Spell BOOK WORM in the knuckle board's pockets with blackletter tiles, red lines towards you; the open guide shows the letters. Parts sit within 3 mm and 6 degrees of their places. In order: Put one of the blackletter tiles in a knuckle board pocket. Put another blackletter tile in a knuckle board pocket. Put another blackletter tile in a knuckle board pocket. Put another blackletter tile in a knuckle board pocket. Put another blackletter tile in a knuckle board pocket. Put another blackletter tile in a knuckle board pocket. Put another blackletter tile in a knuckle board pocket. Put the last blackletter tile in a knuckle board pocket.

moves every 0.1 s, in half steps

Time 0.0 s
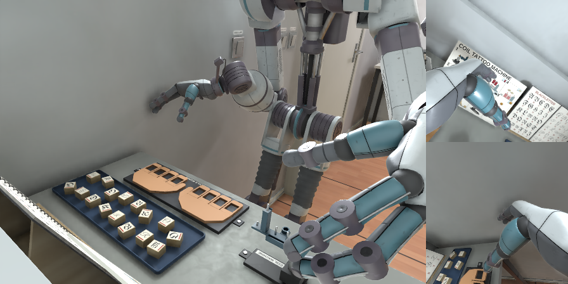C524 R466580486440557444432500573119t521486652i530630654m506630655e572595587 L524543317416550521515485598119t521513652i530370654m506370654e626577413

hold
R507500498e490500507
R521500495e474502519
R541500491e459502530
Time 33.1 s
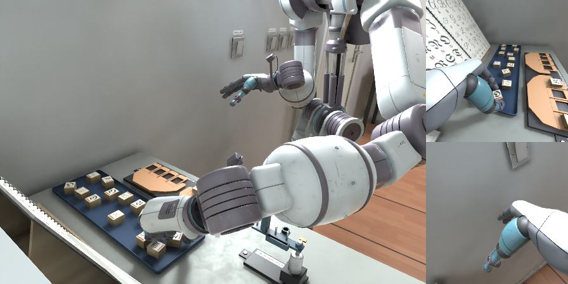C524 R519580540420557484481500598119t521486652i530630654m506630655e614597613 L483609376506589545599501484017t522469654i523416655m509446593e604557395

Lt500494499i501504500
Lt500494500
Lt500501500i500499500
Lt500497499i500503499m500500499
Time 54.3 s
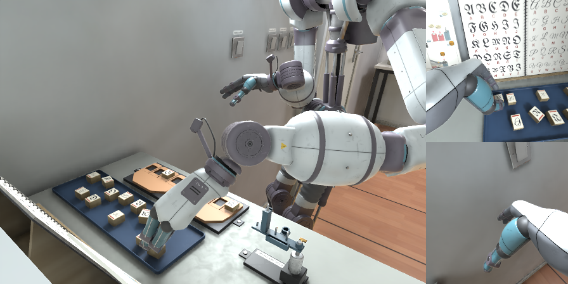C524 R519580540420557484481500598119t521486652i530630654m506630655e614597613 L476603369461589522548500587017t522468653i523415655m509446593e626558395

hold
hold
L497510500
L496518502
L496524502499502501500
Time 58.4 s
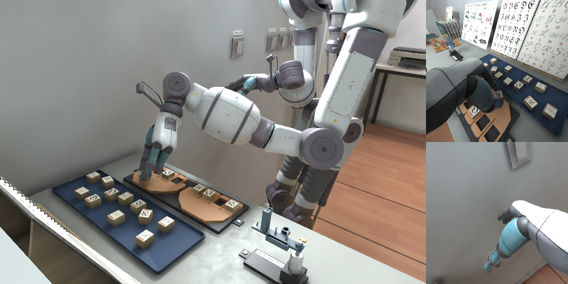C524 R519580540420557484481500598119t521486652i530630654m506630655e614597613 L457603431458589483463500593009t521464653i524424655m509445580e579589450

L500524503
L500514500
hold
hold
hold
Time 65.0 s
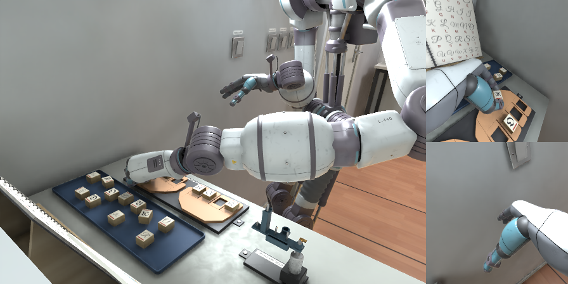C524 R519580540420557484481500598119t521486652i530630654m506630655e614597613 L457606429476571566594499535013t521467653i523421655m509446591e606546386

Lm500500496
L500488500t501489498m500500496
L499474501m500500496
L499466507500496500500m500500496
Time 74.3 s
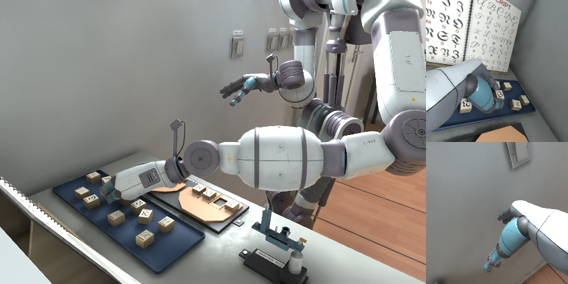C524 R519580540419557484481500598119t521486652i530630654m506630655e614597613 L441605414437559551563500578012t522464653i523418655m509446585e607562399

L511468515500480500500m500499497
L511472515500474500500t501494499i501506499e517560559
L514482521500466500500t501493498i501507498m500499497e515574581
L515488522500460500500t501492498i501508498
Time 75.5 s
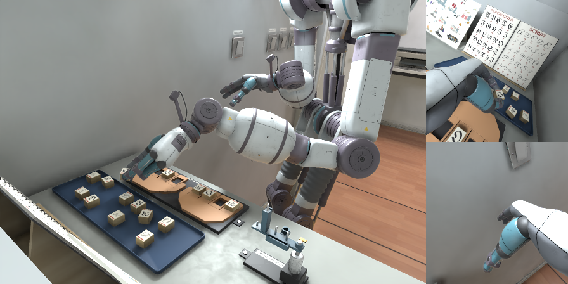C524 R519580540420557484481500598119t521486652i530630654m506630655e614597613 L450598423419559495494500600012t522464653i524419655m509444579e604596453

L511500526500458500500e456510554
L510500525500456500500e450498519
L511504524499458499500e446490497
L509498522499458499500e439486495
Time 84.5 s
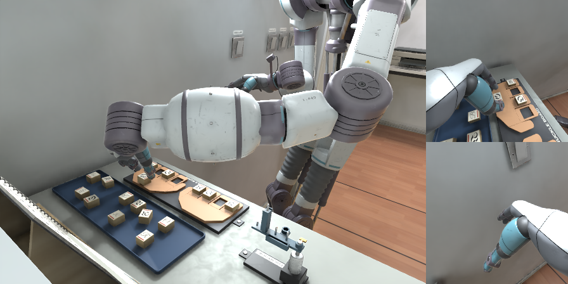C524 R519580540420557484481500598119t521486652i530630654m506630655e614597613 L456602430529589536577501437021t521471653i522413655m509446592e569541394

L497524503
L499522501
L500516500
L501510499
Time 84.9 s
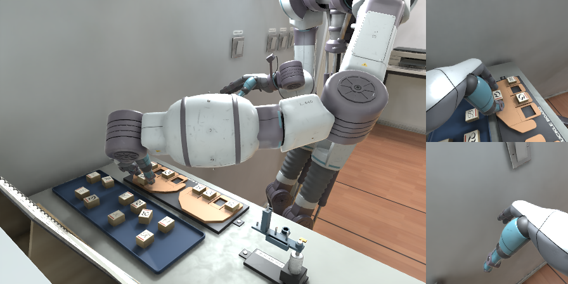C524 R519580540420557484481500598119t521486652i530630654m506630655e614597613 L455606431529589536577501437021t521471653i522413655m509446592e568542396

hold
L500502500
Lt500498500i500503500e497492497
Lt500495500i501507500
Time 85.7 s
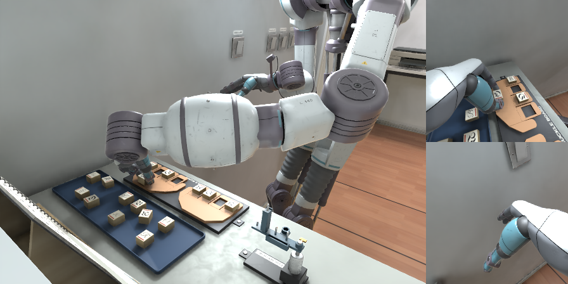C524 R519580540420557484481500598119t521486652i530630654m506630655e614597613 L455606430529589536577501437013t521466654i523419656m509446593e568542395

Lt501493498i501508497m500500497
Lt501490497i502511496m500501496
L500498500i502510497
L500486500t501489498m500500496
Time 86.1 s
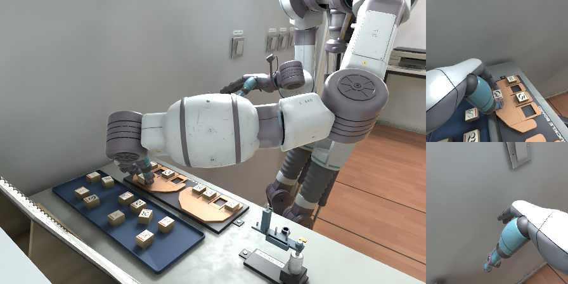C524 R519580540420557484481500598119t521486652i530630654m506630655e614597613 L455606430529589536577501437012t521466653i524421654m509447589e568542395

L501474499m500500496
L506466497499496499500m500500496
L514472494499488499500i501510498m500500496
L525478490497480500500
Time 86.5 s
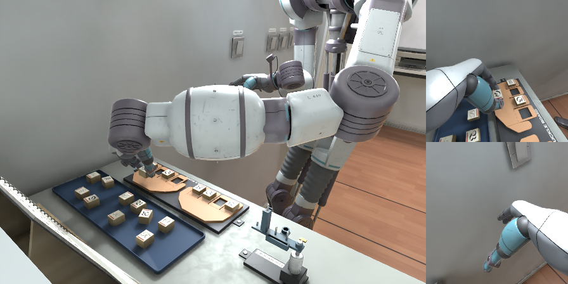C524 R519580540420557484481500598119t521486652i530630654m506630655e614597613 L456600430528589536579500439012t521466653i524420655m509446584e571539393

L535484486499472501500m500500496
L543486483499466501500
L549492482499462499500
L549496482497460500500m500499498
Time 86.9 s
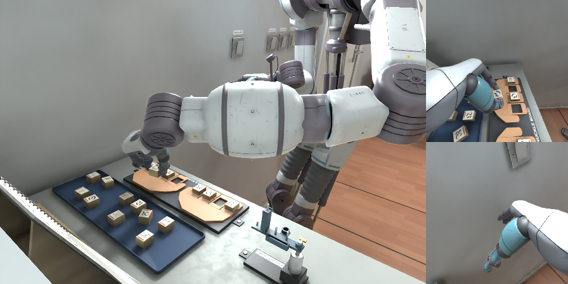C524 R519580540420557484481500598119t521486652i530630654m506630655e614597613 L465598427518590540592498462012t521466653i523420655m509446580e588536384

L549498482497460500500
L549498482499460499500
L550498481499460499500
L550500484497460497500
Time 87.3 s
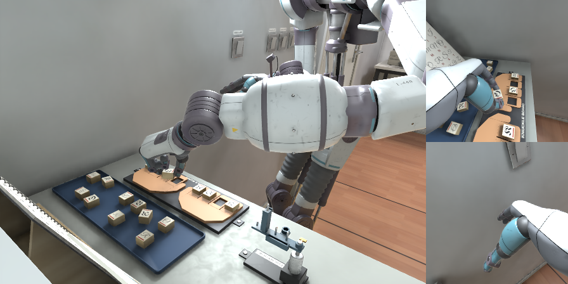C524 R519580540420557484481500598119t521486652i530630654m506630655e614597613 L475597423507591542599497489012t521466653i523420655m509445579e605528377

L550500484497460497500
L549500485499460499500
L549500482499460499500
L550502484497460497500
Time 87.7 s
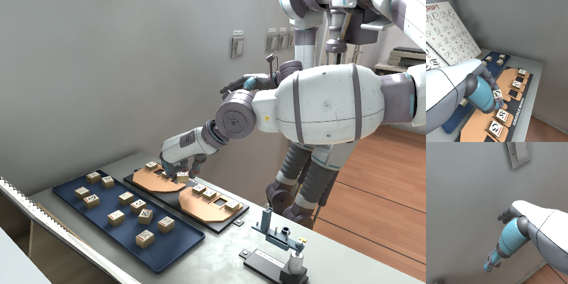C524 R519580540420557484481500598119t521486652i530630654m506630655e614597613 L484597420497591541598496517012t521466653i523420655m509445579e618518373

L547500484497460497500
L547500484498460496500
L546500485500460497500
L547500484498460496500e534464493
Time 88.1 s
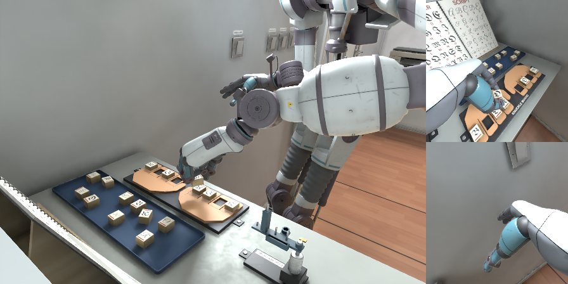C524 R519580540420557484481500598119t521486652i530630654m506630655e614597613 L494597417488592538590494544012t521466653i523420655m509445579e627511372

L549502485498460496500e527466495
L546502485498460496500
L543504485497460497500
L543508485498464496500
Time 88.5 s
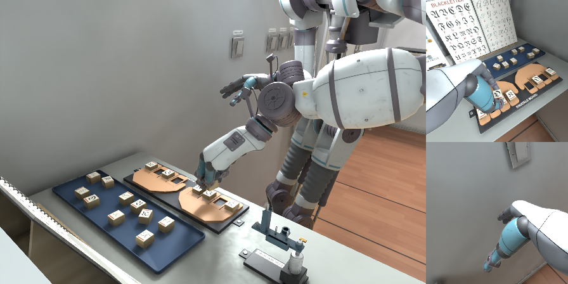C524 R519580540420557484481500598119t521486652i530630654m506630655e614597613 L503598413480593532574493567012t521466653i523420655m509445579e632505371

L538512489500468497500
L528516490500474497500
L521522492499482499500
L513524495499490499500
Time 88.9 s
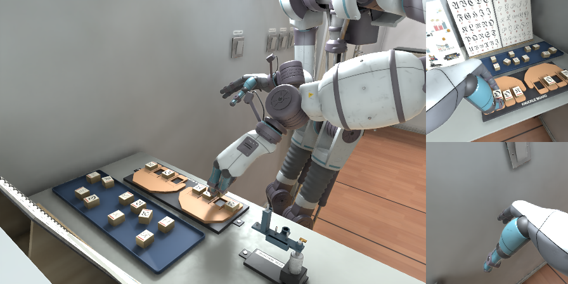C524 R519580540420557484481500598119t521486652i530630654m506630655e614597613 L508601411476593528562492578012t521466653i523420655m509445579e634504371

L506524500
L501516501
hold
hold
hold
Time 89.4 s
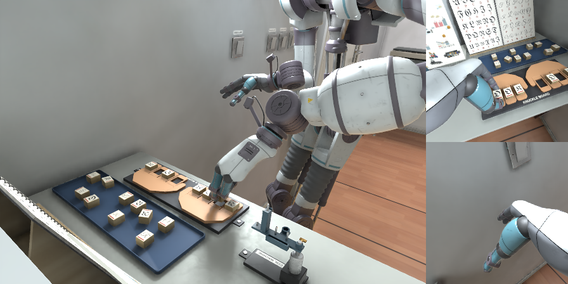C524 R519580540420557484481500598119t521486652i530630654m506630655e614597613 L509604411476593528562492578012t521466653i523420655m509445579e634506371

L500504497500496500500
L501508493500494500500
L501510496
L500508497
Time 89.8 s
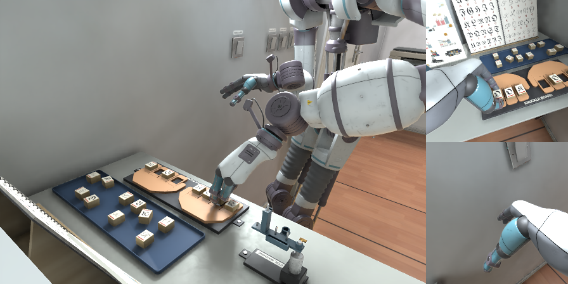C524 R519580540420557484481500598119t521486652i530630654m506630655e614597613 L509605411475593527560492580012t521466653i523420655m509445579e634507371

L497506500499500501500
L496504499
L497504500500500506500
L497504500500500508500t502490497m500499499
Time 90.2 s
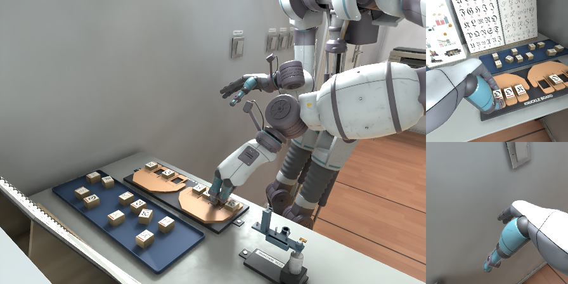C524 R519580540420557484481500598119t521486652i530630654m506630655e614597613 L508606410473592527560494580012t521466653i523421655m509445579e634508372

L501504499501500514500
L504504498501500517500
L507506498501500514500
L506506500502500510500
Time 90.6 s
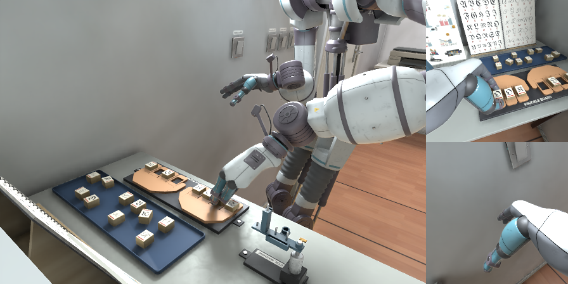C524 R519580540420557484481500598119t521486652i530630654m506630655e614597613 L509607410465590527560499580013t522466653i524421655m509444578e636507372

hold
hold
hold
L500500500
hold
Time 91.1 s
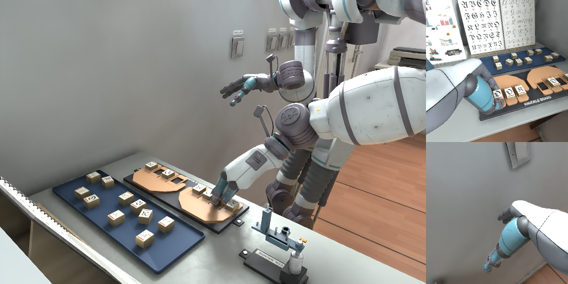C524 R519580540420557484481500598119t521486652i530630654m506630655e614597613 L509607410463589528560500580013t522466653i524421655m509444578e637506372

hold
hold
Lt500494499i500506499
Lt500499500i500501500
Lt500501500i500499500
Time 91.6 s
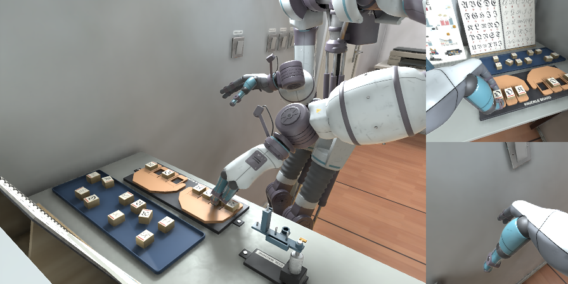C524 R519580540420557484481500598119t521486652i530630654m506630655e614597613 L509607410463589528560500580014t522467653i523420655m509444578e637506372

hold
Lt500501500i500499500
Lt500501500i500499500
Lt500504500i499496500
Lt500505500i499495500
Lt500505500i499495500
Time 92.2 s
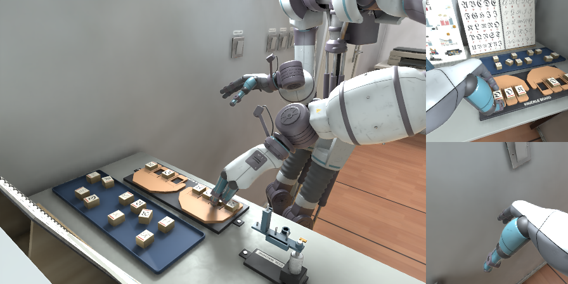C524 R519580540420557484481500598119t521486652i530630654m506630655e614597613 L509607410463589528560500580020t522471653i523417655m509444578e637506372

Lt500502500
Lt500499500i500497500
Lt500497500
L500498500
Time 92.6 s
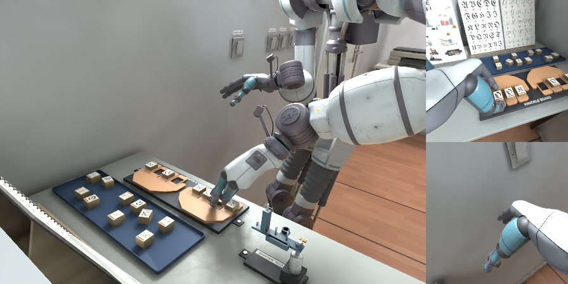C524 R519580540420557484481500598119t521486652i530630654m506630655e614597613 L509607410463589528560500580021t522471653i523414655m509444578e637506372

L500486500
L496474499500498503500m500501502
L488466495500496503500m500501507
L474468490502490504500t500501500m500502509
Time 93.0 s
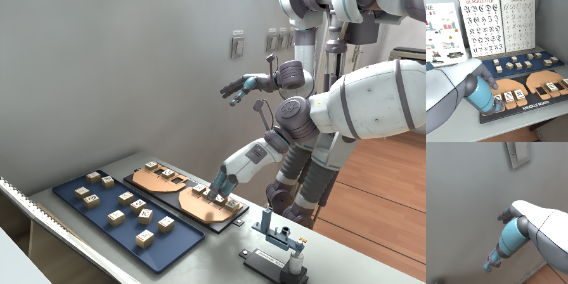C524 R519580540419557484481500598119t521486652i530630654m506630655e614597613 L507602410461588527559501581020t522470653i523413655m509446582e637504371

L454472482506484508500m500501509
L434484474509478511500t499501500m500500507
L415490468509472517500m500499505
L407498466508466518500m500500503
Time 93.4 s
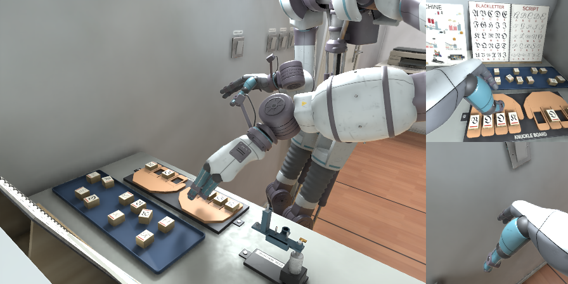C524 R519580540420557484481500598119t521486652i530630654m506630655e614597613 L493598404449583525545500590021t522471653i523413655m509446591e634514373

L404502466508464521500m500500502e458614534
L405506467506466520500
L411508470505468518500
L424514476504472517500
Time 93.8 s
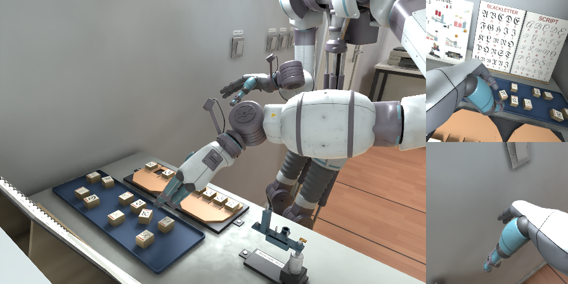C524 R519580540420557484481500598119t521486652i530630654m506630655e614597613 L474599397435574516523499597021t521471653i523413655m509446592e625536380

L441516481501478514500
L463520487499486510500
L481520494
L496518499
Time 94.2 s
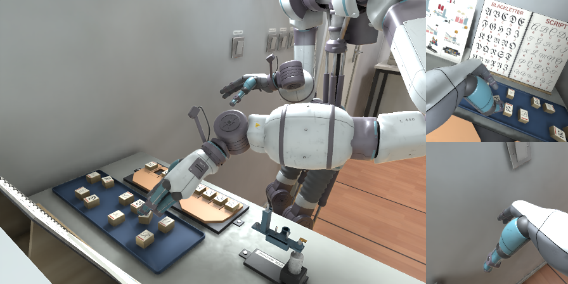C524 R519580540420557484481500598119t521486652i530630654m506630655e614597613 L467602394430570511515500599021t521471653i523413655m509446593e619547387

L500512500
L501504499500498500500
L500500500
Le498494496
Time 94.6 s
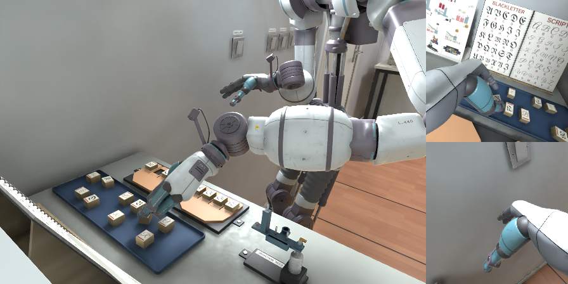C524 R519580540420557484481500598119t521486652i530630654m506630655e614597613 L467603394430570510515500599021t521471653i523413655m509446593e619548388

hold
hold
L500510500
L499518501
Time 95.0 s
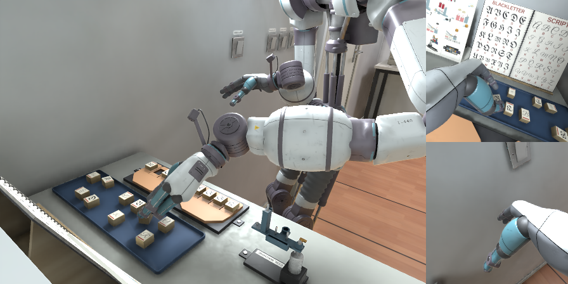C524 R519580540420557484481500598119t521486652i530630654m506630655e614597613 L467603394430570510515500599021t521471653i523413655m509446593e618548387

L499526501
L500524500
L500520500
L500514500
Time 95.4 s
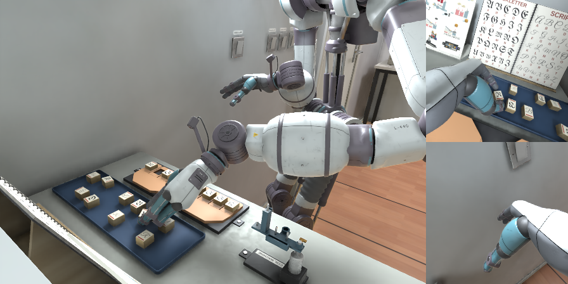C524 R519580540420557484481500598119t521486652i530630654m506630655e614597613 L467608394430571510515500599021t521471653i523413655m509446593e618551389

L500508500
L500504500
hold
Lt500499501i500502500
Lt500496500i500505500
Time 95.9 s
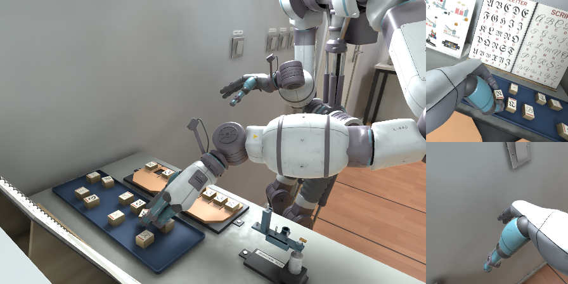C524 R519580540420557484481500598119t521486652i530630654m506630655e614597613 L467609395430570510515500599021t521471653i523413655m509446593e618551390

Li500506500
Lt500495500i501506500
Lt500496500i501506500
Lt500501500i500501500
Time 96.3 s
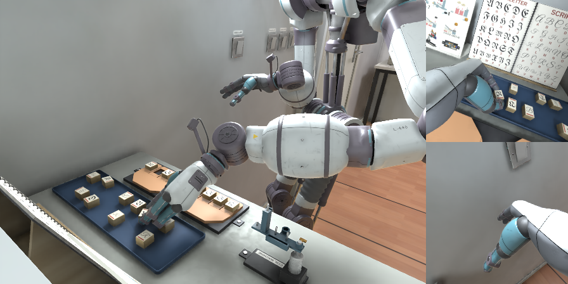C524 R519580540420557484481500598119t521486652i530630654m506630655e614597613 L467609395430570510515500599014t522467653i523419655m509446593e618551390

Lt500497499i500504499m500500499
Lt501493498i501508497m500500497
Lt501489498i502510497m500501496
L500486500m500500496
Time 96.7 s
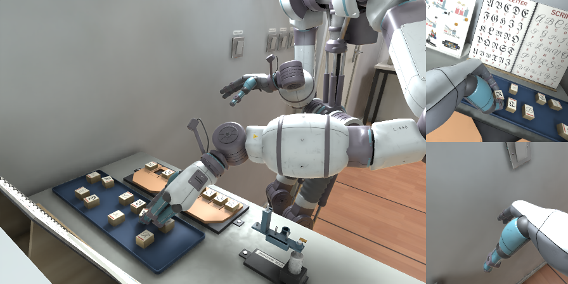C524 R519580540420557484481500598119t521486652i530630654m506630655e614597613 L467609395430571510515500599012t522466653i524421654m509446589e618551390

L499472501500502500500i501509498m500500496
L499458510500504500500m500500496e499474483
L501458525500508497500m500500496
L499460548501516496500
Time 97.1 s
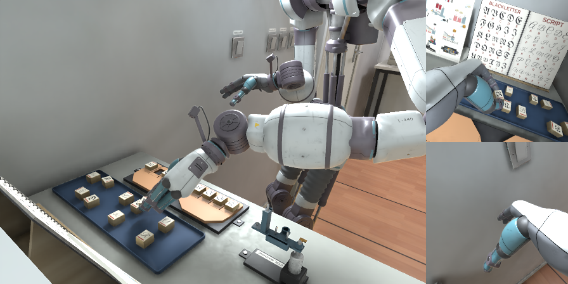C524 R519580540419557484481500598119t521486652i530630654m506630655e614597613 L467601398431571513518500598012t522466653i523421655m509446584e618547387

L499470572503522494500m500500496
L497480595504530493500e490486491
L499488608504534493500m500500496e486488492
L499496613502536491500e480494495
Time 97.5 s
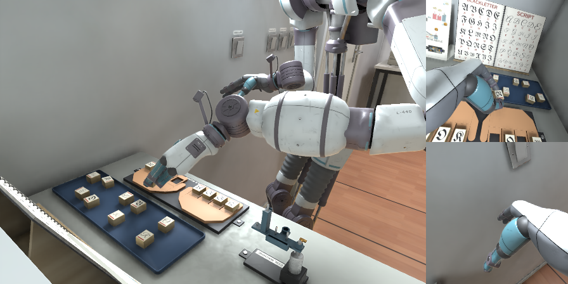C524 R519580540420557484481500598119t521486652i530630654m506630655e614597613 L466598418439574528538497592012t522466653i523421655m509446580e617545385

L498500615502536491500m500499498e476500500
L496504608502534491500e472504504
L496508596501532493500
L498518577501526493500
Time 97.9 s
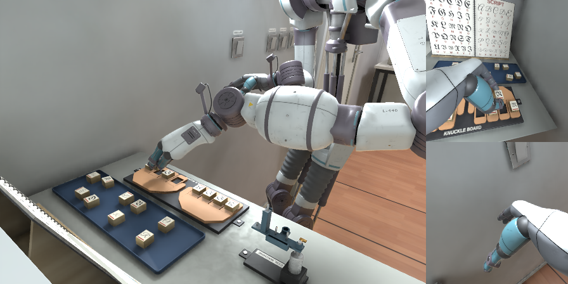C524 R519580540419557484481500598119t521486652i530630654m506630655e614597613 L466599440451577541558494582013t522466653i523421655m509445579e611546386

L499526551501518496500
L500526524
L500524508
L501514501
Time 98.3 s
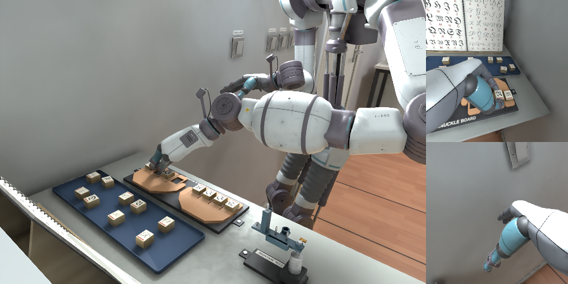C524 R519580540420557484481500598119t521486652i530630654m506630655e614597613 L466604445454577543562493578013t522466653i523421655m509445579e609549388

hold
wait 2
L499504499
L499508499501498501500
L499510499
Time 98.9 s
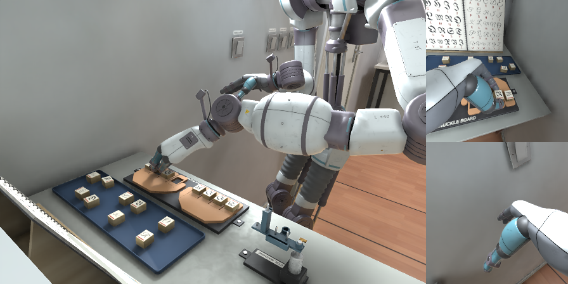C524 R519580540420557484481500598119t521486652i530630654m506630655e614597613 L466605444453577544561493579013t522466653i523421655m509445579e610549389

L500508500
L497504500500500503500
L494504500
L494504500500500506500
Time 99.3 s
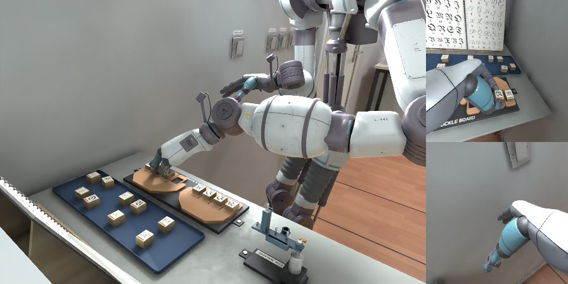C524 R519580540420557484481500598119t521486652i530630654m506630655e614597613 L466606444452576544561493579013t522466653i523421655m509445579e610551389

L497504500500500508500
L501506499501498514500e517510505
L504508498502498515500
L504508498501500514500
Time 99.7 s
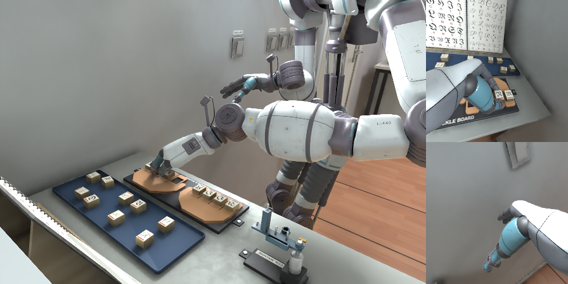C524 R519580540420557484481500598119t521486652i530630654m506630655e614597613 L466607444446572544561497579013t522467653i523421655m509445579e613552390

L503504500500500511500
L503504500
hold
hold
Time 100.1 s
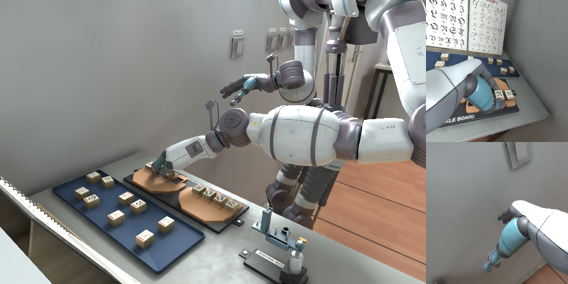C524 R519580540420557484481500598119t521486652i530630654m506630655e614597613 L466607444443569544561500579013t523466653i523421655m509445579e616554391

Lt500492498i501507498m500499500
Lt500497499i500502499
Lt500501500i500499500m500501500
Lm500501500
